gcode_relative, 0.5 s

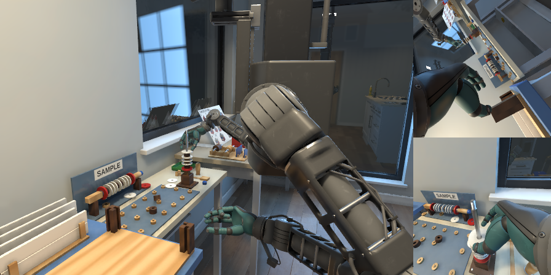R 391 -575 195, 16 58 -80, 96 -27 1, 30, tips 15 16 124, 15 78 125, 6 44 71, -10 40 65. L 188 42 129, 97 23 -2, -23 97 -1, 45, tips 15 -17 124, 24 -77 126, 7 -77 125, -10 -40 66. Base. Camera 90 781 557, 14 -97 -22, -99 -15 0

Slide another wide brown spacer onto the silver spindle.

T1 G91 G1 X6.4 Y-1.5 Z74.6 A1.0 B2.2 C0.2 S31.5
T1 M100 (middle) 0.0 -0.3 1.4
T2 G91 G1 X0.0 Y0.0 Z0.0 A0.0 B0.0 C0.0 S45.2
